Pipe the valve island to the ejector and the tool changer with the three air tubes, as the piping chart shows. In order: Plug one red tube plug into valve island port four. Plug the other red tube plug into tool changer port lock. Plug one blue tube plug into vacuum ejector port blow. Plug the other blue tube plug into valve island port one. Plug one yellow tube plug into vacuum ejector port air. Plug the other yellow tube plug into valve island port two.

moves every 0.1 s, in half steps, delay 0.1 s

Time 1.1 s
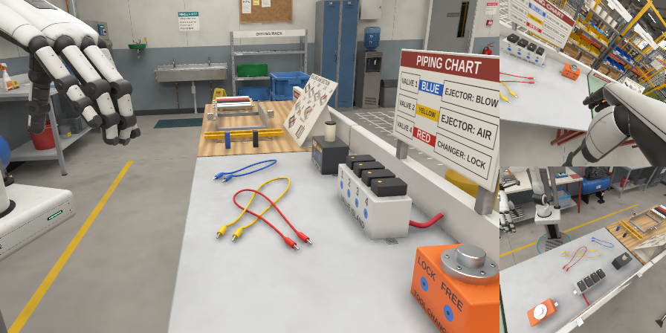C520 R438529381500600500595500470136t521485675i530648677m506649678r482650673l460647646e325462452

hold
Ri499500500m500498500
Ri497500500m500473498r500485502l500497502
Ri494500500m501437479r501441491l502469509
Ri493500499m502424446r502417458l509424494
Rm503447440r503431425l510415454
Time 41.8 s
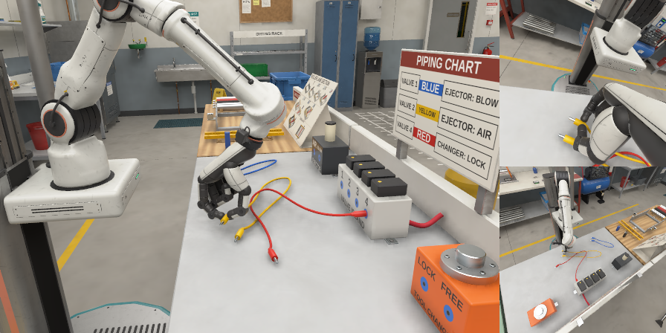C520 R485606450514597480409520536000t525552654i526580656m509564589r486560580l469560573e428478480

R535496542501476508500
R541496547501470510500
R542496549501468508500
R542494549501470508500
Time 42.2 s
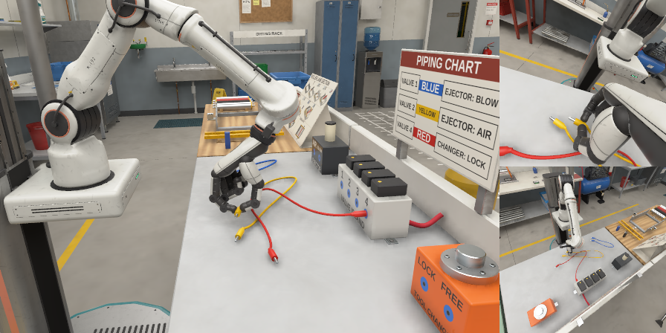C520 R493605459511598483402514517000t525552654i526580656m509564589r485561579l469560572e433482484

R540496549501470508500
R537498549501468508500
R523502543501468508500
R510506535499468508500
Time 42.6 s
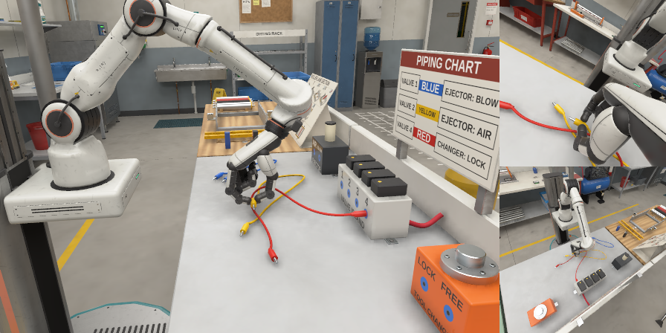C520 R501605470508599486400507494000t525552654i526580656m509564589r485561579l469560572e440487491

R502508532497468508500
R502508534497466508500
R502508534497466510500
R500510532497468508500
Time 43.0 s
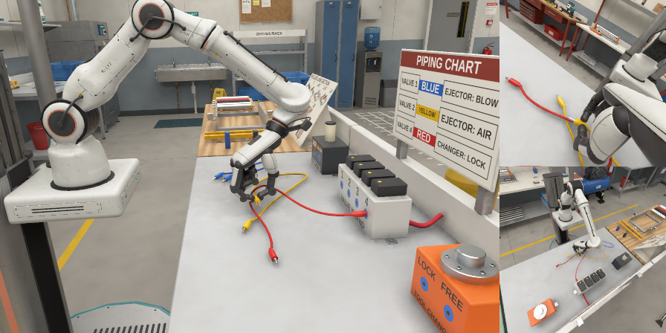C520 R502607478505599486405500469000t525552654i526580656m509564589r485561579l469560572e442489497

R501518526499474506500
R500524518499480506500
R499524510
R498520504500498500500t503526486i505475484
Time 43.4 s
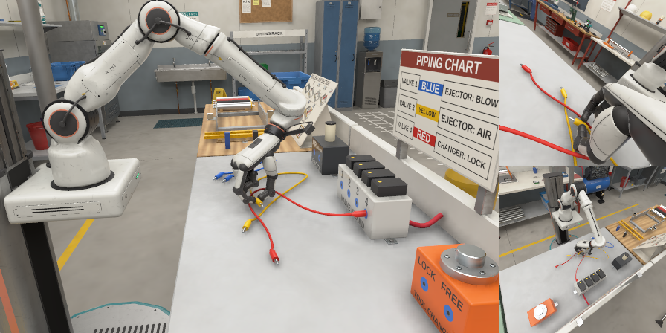C520 R503611483502599485412495452000t525552654i526580656m509564589r485561579l469560572e444491502

R498512500
hold
hold
hold
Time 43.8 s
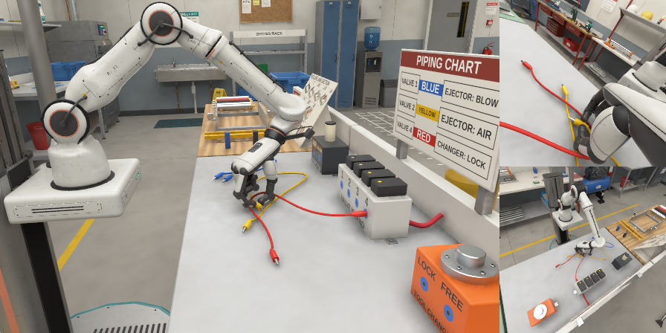C520 R503614483502599485412495453000t525552654i526580656m509564589r485561579l469560572e445492503

Rt503523487i505477486m500499501r500500501l501499501
Rt501511494i502489493m500498507r500499502l500500503
Rt500498499i500503498m500499507r500498507l502496507
Rt500492501i499509500m500499508r500497508l501498506
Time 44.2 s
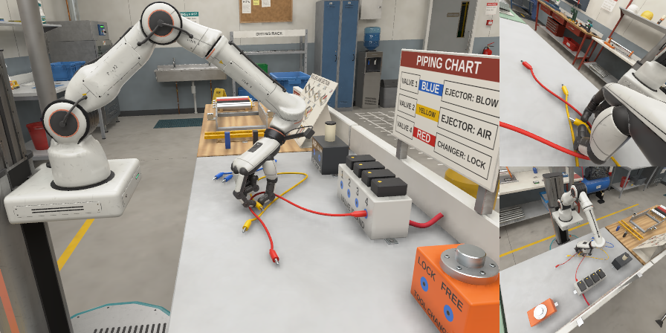C520 R503613483502599485412495453000t524552654i526580656m509562593r486560581l469559574e445492503

Rt500492501i499509501
Rt500493501i499508501m500500503r500500503l500500502
Rt500495500i499505501m500500503r500500503l500500502
Rm500500503r500500503l500500502
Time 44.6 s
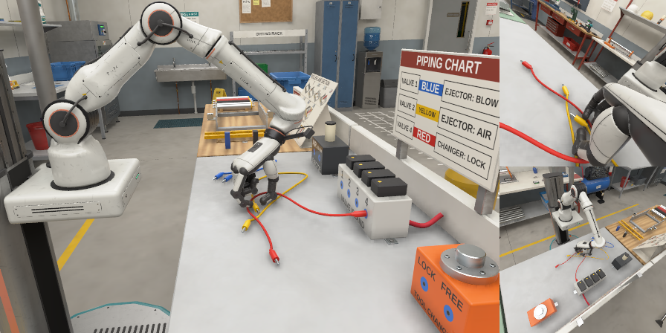C520 R503613483502599485412495453010t524544655i525590656m509562599r486558589l469557580e445492503

Rm499500503r500500503l500500502
Rm499500503r500500503l501500502
Rt501505499i501498499r500499502l501499502
Rt501511497i501492497m500500498r500500498l501499499
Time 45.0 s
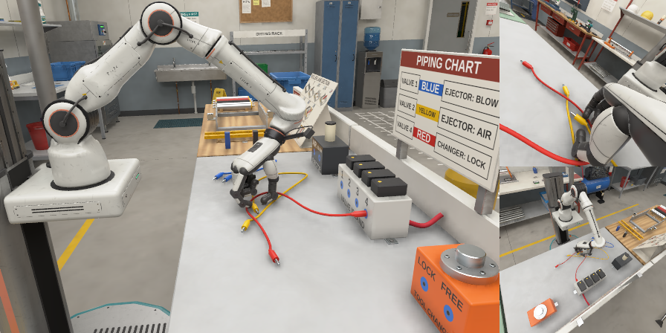C520 R503613483502599485412495452013t524542654i525591657m509562603r486558593l469557583e445492503

Rt502517494i503486493m501500495r500500496l501501496
Rt502517493i503484492r500500496l501501496
R496488498t501509497i501491497m500500496r500500496l501501496
R493468495t500505498i500494498m500500496r500501496l501501497
